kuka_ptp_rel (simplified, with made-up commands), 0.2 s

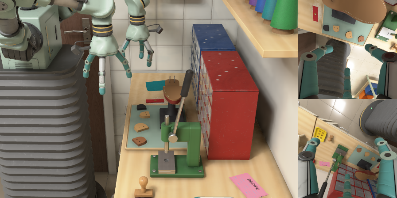R joints -10 133 12 114 -76 87 91, 372 -382 380, 0 0 -100, 0 100 0, 142, tips 0 -82 147, 71 41 147, -71 41 147. L joints 117 2 -105 86 -90 96 7, 457 -64 324, 0 0 -100, 75 -66 -1, 87, tips 0 57 147, 42 -25 147, -42 -25 147. Torso joints 373. Base. Camera 544 -1474 868, -3 89 -46, 100 3 -1

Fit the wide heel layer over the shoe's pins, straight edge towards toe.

L: PTP_REL {A1 -4.47, A2 -0.61, A3 -1.51, A4 1.26, A5 -3.13, A6 -4.01, A7 20.07}
L: GRIP(69.1)
L: SET_thumb({thumb_x 0.0, thumb_y -5.8, thumb_z 0.0})
L: SET_index({index_x -5.0, index_y 3.3, index_z 0.0})
L: SET_middle({middle_x 5.0, middle_y 3.6, middle_z 0.0})
